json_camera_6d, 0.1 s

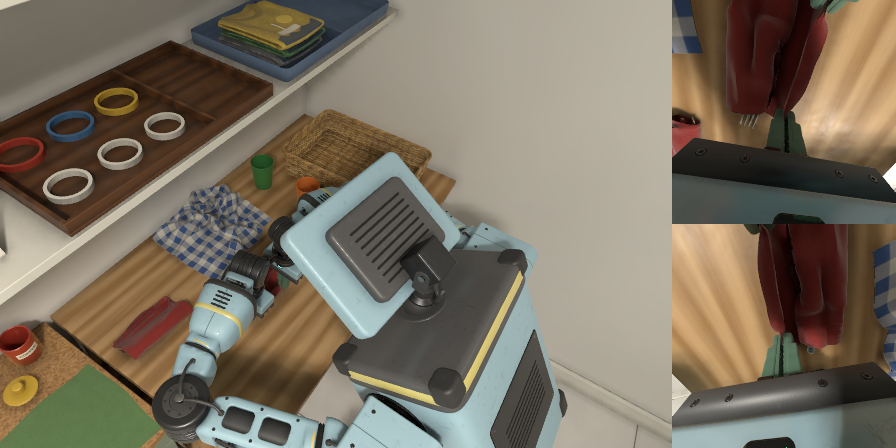R -140 158 1225, -13 63 76, -81 -51 29, 2. L -217 229 1157, -13 63 77, 82 50 -28, 2. Base. Camera 1867, 7 -67 -74
{"right": {"position": [-0.140, 0.158, 1.225], "rotation": [-0.568, 0.586, -0.578, -0.814, -0.506, 0.285], "gripper": 0.002}, "left": {"position": [-0.217, 0.229, 1.157], "rotation": [0.561, -0.590, 0.580, 0.818, 0.504, -0.278], "gripper": 0.002}, "base": [0.000, 0.000, 0.000]}

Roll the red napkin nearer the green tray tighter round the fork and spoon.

{"right": {"position": [-0.146, 0.148, 1.222], "rotation": [-0.567, 0.586, -0.579, -0.810, -0.523, 0.264], "gripper": 0.000}, "left": {"position": [-0.223, 0.218, 1.153], "rotation": [0.561, -0.589, 0.581, 0.814, 0.521, -0.257], "gripper": 0.000}, "base": [0.000, 0.000, 0.000]}
